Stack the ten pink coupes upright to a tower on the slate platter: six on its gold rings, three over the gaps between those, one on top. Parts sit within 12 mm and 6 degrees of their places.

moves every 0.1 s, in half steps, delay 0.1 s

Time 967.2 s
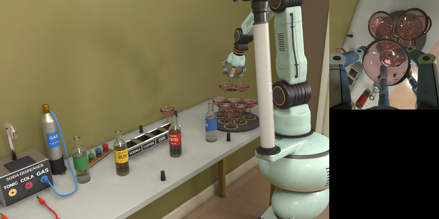C520 R579622688484591537566538435057t500455646i535520647m479511647e611515599

R500560500
R502536503
R501518502
R501504502
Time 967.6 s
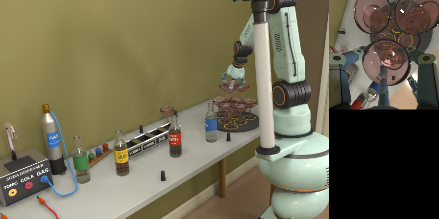C520 R579633688484592537566538435057t500455646i535520647m479511647e609517605

hold
hold
R504508507
R507520512
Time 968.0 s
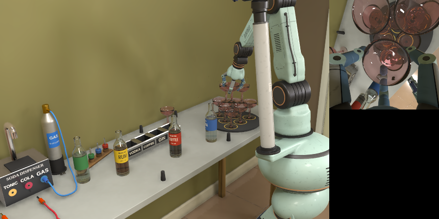C520 R579633689484592537566538435057t500455646i535520647m479511647e609517606

R506530515
R505534513
R504528507
R501518502
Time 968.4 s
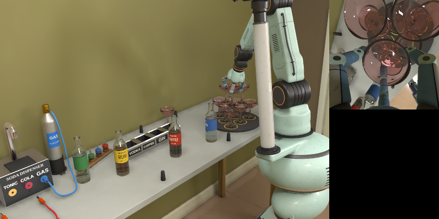C520 R580640692484592536566538435057t500455646i535520647m479511647e607519613

hold
hold
hold
Rt500490500i507504501m497502500
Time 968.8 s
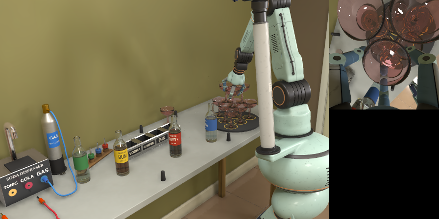C520 R580641692484592537566538435056t500455646i535520647m480511647e607519614

Rm497502499
Rt500490500i507504501
R500502500t500490499i507504500m497502499
Rt500493500i507505500m495503501
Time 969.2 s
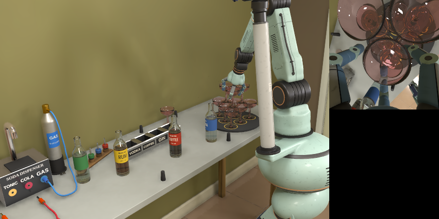C520 R580641692484592537566538435070t500445646i542523648m477513646e607519614

Rm495503501
Rt500498501i505504499m494504501
Rt500498501i505503499
Rm495503500
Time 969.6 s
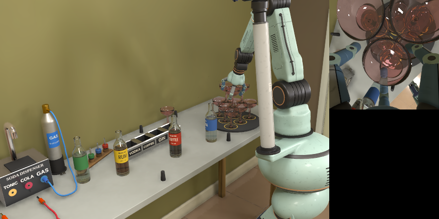C520 R580642692484592537566538435085t500439647i549528647m471517647e607520614

Rt500499500m495503500
Rm495503500
Rm496503500
R502498499
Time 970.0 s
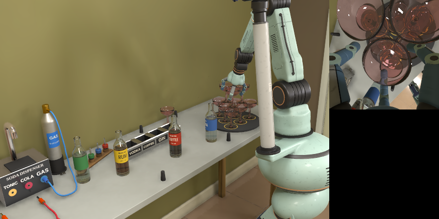C520 R580642692484592537566538435091t500438647i551530647m466520647e607520614

R502488495
R503476489
R507454480
R508436473
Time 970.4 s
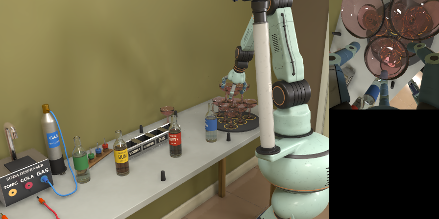C520 R581638690484592537566538435092t500438647i551530647m465521647e608518611

R494436473502494499500
R475444480501486497500
R447462491500476496500
R423476502503468496500
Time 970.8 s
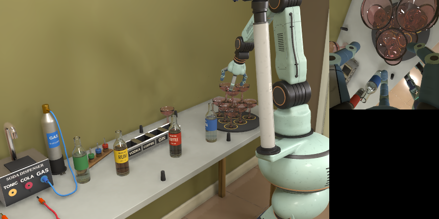C520 R578625685483591537570537440092t500438647i552530647m465521647e612515598

R409488505504464495500
R407492506504464495500
R401496507503464496500
R397500509503464496500
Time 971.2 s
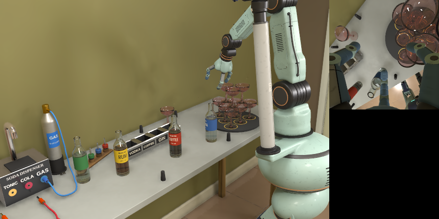C520 R555622686476591533587535464092t500438647i552530647m465521647e607517604

R397506512504464495500
R395512513505466497500
R396522514505466497500
R397532516505468497500
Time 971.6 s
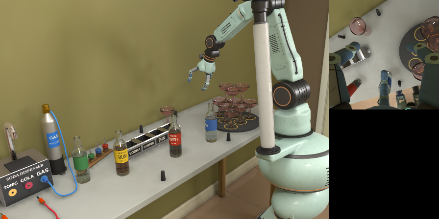C520 R533625689472592529594532489092t500438647i552530647m465521647e597522615

R405546518505472497500
R413558521506476499500
R417568523506478499500
R424572524507480496500
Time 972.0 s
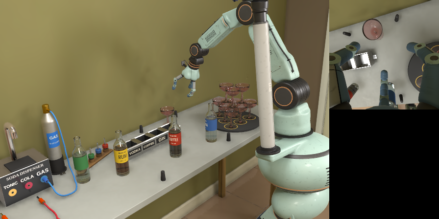C520 R513636693469591527595529508092t500438647i552530647m465521647e583531625

R432568522505482497500
R440556520504484500500
R458540514504488500500
R475524509
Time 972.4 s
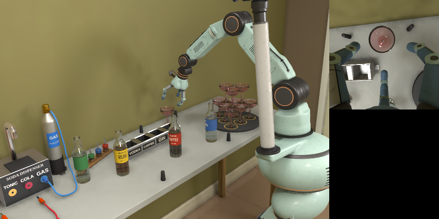C520 R501647697469591526594527520092t500438647i552530647m465521647e574540632

R489512504503498501500
hold
hold
hold
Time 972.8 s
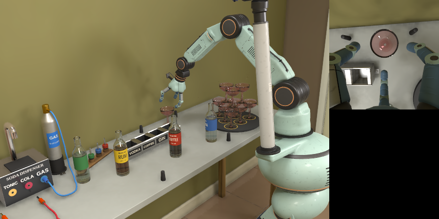C520 R499649698468591527594526522092t500438647i552530647m465521647e572543633

R497512504
R490526508
R483548514
R477562520498500501500
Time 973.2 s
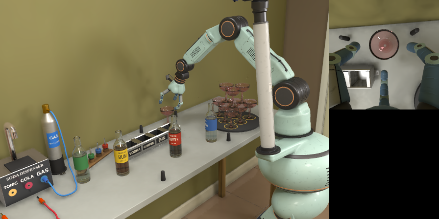C520 R497653699468591527594526522092t500438647i552530647m465521647e570545634

R478562519
R483552514
R489538509
R492522507
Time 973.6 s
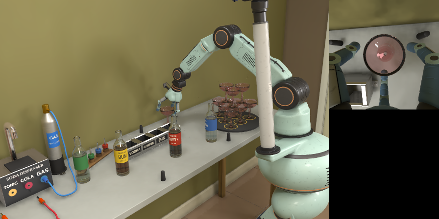C520 R493666702468591526594527521092t500438647i552530647m465521647e565555640

R495508503
R498504501
hold
hold
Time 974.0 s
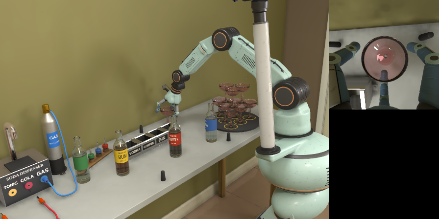C520 R492668703468591526594527521092t500438647i552530647m465521647e563558641

Rt500512500i493496500m504497500
Rm503498501
Rt500512500i493496500m503498501
Rt500507500i493496500m504498501
Ri493496500m504497500
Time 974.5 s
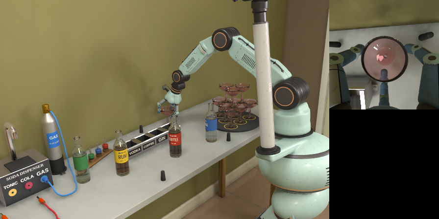C520 R492668703468591526594527521078t500449647i546526647m467519647e563558641

Ri493496500m505497500
Rt500502500i493496500m505497500
Rt500503499i493496499m505497499
Rt500504499i494496499m505497499
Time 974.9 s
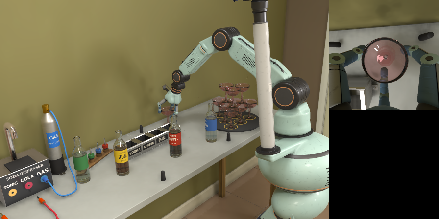C520 R492668703468591526594527521069t500452647i540524647m472516647e563558641

Rt500505499m505497499
Rt500506499m505497499
Rt500506500
R500498500
